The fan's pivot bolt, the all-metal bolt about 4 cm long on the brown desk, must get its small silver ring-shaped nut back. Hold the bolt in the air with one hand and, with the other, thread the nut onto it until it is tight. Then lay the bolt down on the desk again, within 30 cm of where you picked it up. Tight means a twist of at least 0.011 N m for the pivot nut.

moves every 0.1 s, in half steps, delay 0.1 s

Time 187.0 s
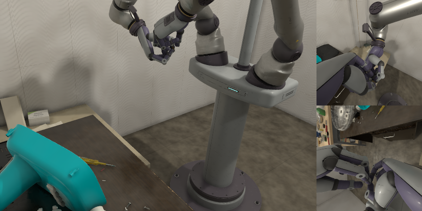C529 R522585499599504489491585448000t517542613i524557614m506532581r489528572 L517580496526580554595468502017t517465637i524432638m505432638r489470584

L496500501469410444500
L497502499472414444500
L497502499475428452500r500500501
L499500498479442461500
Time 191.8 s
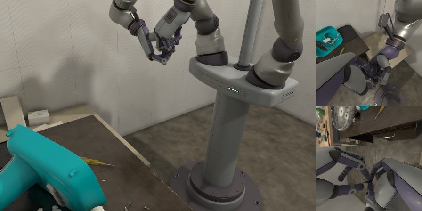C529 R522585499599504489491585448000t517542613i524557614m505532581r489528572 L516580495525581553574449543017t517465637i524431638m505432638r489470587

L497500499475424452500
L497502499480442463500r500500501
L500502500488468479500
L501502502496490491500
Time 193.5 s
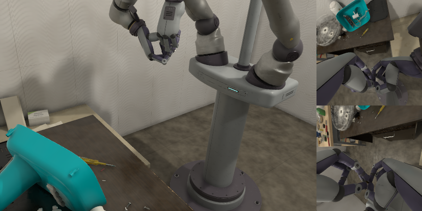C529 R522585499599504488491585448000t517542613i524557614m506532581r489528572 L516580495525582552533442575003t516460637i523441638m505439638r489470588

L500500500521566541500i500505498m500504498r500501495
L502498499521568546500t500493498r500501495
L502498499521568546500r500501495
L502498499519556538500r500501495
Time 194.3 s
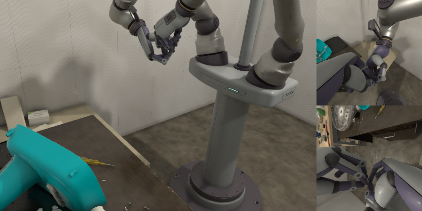C529 R522585499599504488491585448000t517542613i524557614m506532581r489528572 L516580496525581553593465511001t516458637i523442638m506440638r489473576

Lr500499498
L500500500500502500500
L500500500503514508500
L502500499510528518500
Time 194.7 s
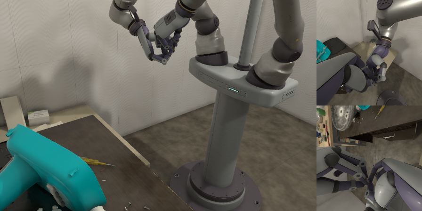C529 R522585499599504488491585448000t517542613i524557614m505532581r489528572 L516580496525581553594466509001t516458637i523442638m505440638r489472573

L502500499514540527500
L502500499515548533500
L500500500516554535500
L502500499517554532500
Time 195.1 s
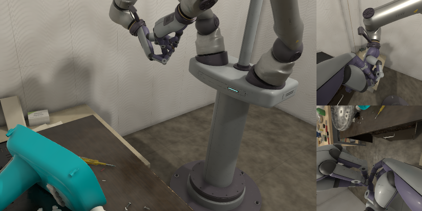C529 R522585499599504488491585448000t517542613i524557614m506532581r489528572 L517580496525581553596486476001t517458637i523441638m505440638r489472573

L502500499515542526500
L501500497511530519500
L500500500505516511500
L500500500502506503500
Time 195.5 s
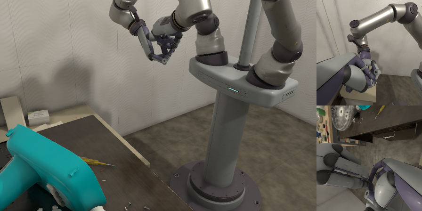C529 R522585499599504488491585448000t517542613i524557614m505532581r489528572 L517580495525581553586506449001t517458637i523441638m506440638r489472573

hold
hold
Lt499495499i500503499m500503499r500500499
L500500500499498498500t500498500i500501500m500501500
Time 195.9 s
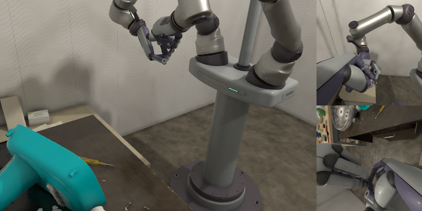C529 R522585499599504488491585448000t517542613i524557614m506532581r489528572 L517580495525581553585507448001t517458637i523441638m505440638r489472573

L500500500499496498500t500501500i500499500m500499500r500500501
L500500500499494496500i500499500m500498500r500500501
L500500500495482489500t500502500i500498500
L498500501488468479500t500502500i500497500m500498500
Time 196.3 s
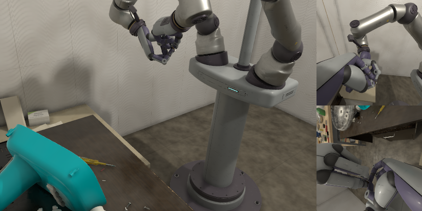C529 R522585499599504488491585448000t517542613i524557614m506532581r489528572 L517580495526581553588504452004t517460637i523440638m505438638r489472573

L498500501483450468500t500505500i501493500m500495500r500500502
L498500501480438460500i501493500m500494500r500499508
L500498500478430457500m500496500r500498510
L497500499477430455500r500498510
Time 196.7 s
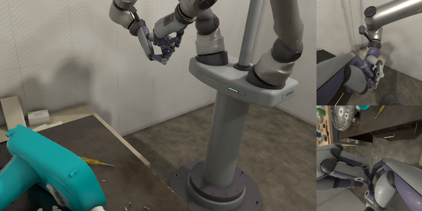C529 R522585499599504489491585448000t517542613i524557614m506532581r489528572 L517580496525581553597476490015t517464637i524433638m505433638r489471578

L497500499480440463500r500499507
L498500501484454472500r500499505
L498498501492476484500
L498498501496492493500
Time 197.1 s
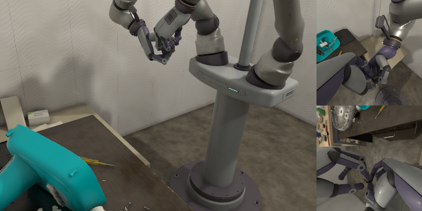C529 R522585499599504489491585448000t517542613i524557614m506532581r489528572 L516580495524581553583455532017t517465637i524432638m506432638r489470587

hold
L500500500500500500500
Lt500496500i500504500m500503500
Lt500493500i499506500m500506500
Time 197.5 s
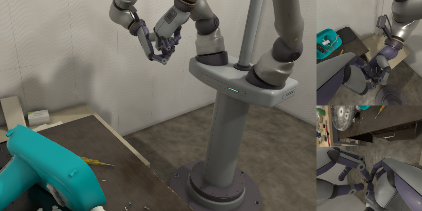C529 R522585499599504488491585448000t517542613i524557614m506532581r489528572 L516580495525581553582454533016t517465637i524432638m506432638r489469588

L503502501i499506500
Lt500494500i499507500m500506500
Lt500499500i499507500m500506500
L500500500501504502500t500498499i500504499m500501499
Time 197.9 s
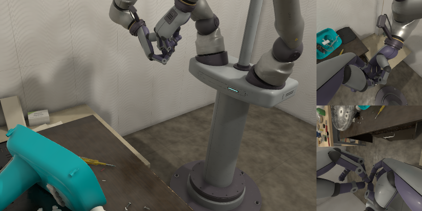C529 R522585499599504488491585448000t517542613i524557614m506532581r489528572 L516580496524581553582454533003t517459638i523439639m506439638r489469588

L500500500502508503500t500493497m500502498r500500499
L500500500505516511500t500489497m500502498r500502495
L500500500510526518500t500491497
L502500499512538525500i500504499r500501495
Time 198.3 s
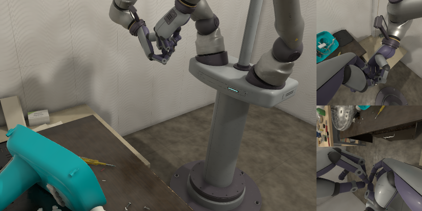C529 R522585499599504488491585448000t518542613i524557614m505532581r489528572 L516580496525581553587458524002t517458637i523440638m506439638r489470585

L500500500516548530500i500505498m500504498r500501495
L500498500515552533500r500501495
L500500500515550533500r500501495
L502500499514540527500t498494498i500501499r500501495
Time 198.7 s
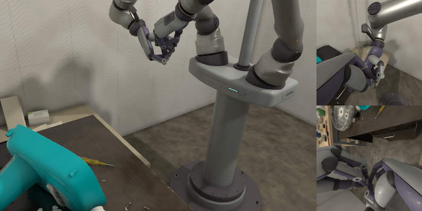C529 R522585499599504488491585448000t518542613i524557614m506532581r489528572 L517580496525581552597478488000t518457637i523442637m506439638r489472579

L501500497511528519500
L500500500507516510500i500501500r500500496
hold
hold
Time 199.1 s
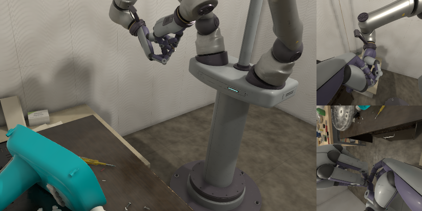C529 R522585499599504488491585448000t518542613i524557613m506532581r489528572 L517580496525581553595491469000t518457636i523441638m505439638r489472574

hold
Lt499497499m500502499
Lt501500500i500499500m500501500
L500500500499498498500t500501500m500499500
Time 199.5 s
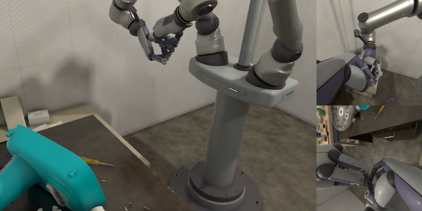C529 R522585499599504488491585448000t518542613i524557613m505532581r489528572 L517580496525581553595491470000t518457637i523442638m505439638r489472573

L500500500497494495500t500502500i500498500m500498500
L500500500494482487500t499502500i500497500m500497500
L497500499491468480500t499503500i500496500m500497500
L497500499484450470500t499506500i501492500m500495500r500499506
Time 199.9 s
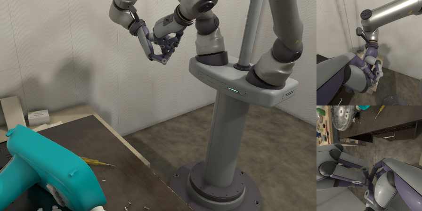C529 R522585499599504488491585448000t518542613i524557614m505532581r489528572 L517580496525581553596483479005t519459637i523439638m505436638r489472573

L498500501479436459500t499505500r500498510
L498498501477430455500t499504500r500498510
L497500499477432455500r500498509
L497500499480440463500t499501500r500499506
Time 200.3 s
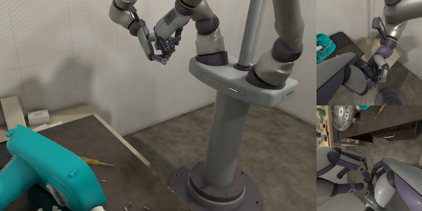C529 R522585499599504489491585448000t518542613i524557614m505532581r489528572 L516580496525581553585456528017t517465637i524432638m505432638r489470583

L498500501485454471500
L500500500490474482500r500500502
L500502500496492493500
L500500500
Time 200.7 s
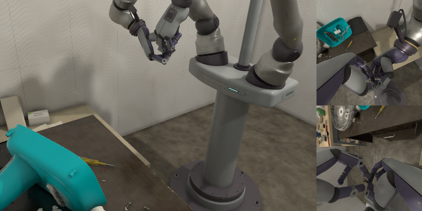C529 R522585499599504488491585448000t518542613i524557614m505532581r489528572 L516580495525581553565446554017t517465637i524432638m506432638r489470588

hold
hold
L500500500502506503500
L502500499503512508500
L501500497506518513500
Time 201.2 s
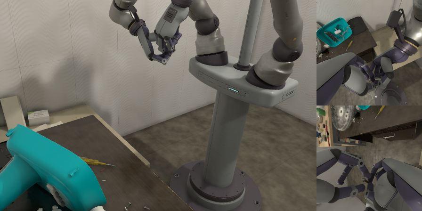C529 R522585499599504488491585448000t518542613i524557614m506532581r489528572 L516580496525581552566446552017t517465637i524432638m506432638r489470588

L502502499507522514500
L501502497507524514500
L502500499508524516500
L501500497508524516500
